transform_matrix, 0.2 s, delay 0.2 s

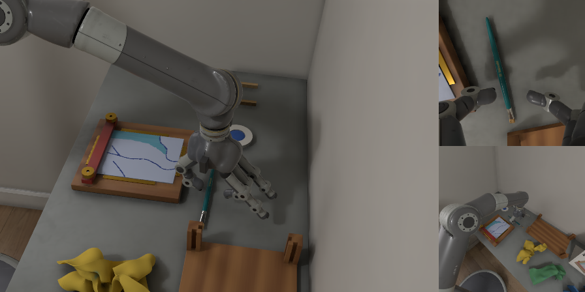R 741 -148 27, 3 -3 -100, 78 -63 5, 47, tips 0 -36 158, 30 124 157, 0 34 160, -30 125 157. Base. Camera 474 -864 905, 26 67 -69, 95 -30 6
matrix: 0.626 0.779 0.034 0.741 0.780 -0.625 -0.033 -0.148 -0.005 0.047 -0.999 0.027; gripper: 0.047; thumb: 0.000 -0.036 0.158; index: 0.030 0.124 0.157; middle: 0.000 0.034 0.160; ring: -0.030 0.125 0.157
base: 0.000 0.000 0.000

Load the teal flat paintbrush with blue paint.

matrix: 0.621 0.783 0.035 0.742 0.784 -0.620 -0.033 -0.148 -0.005 0.048 -0.999 0.006; thumb: 0.000 -0.037 0.158; index: 0.030 0.125 0.156; middle: 0.000 0.034 0.159; ring: -0.030 0.124 0.157
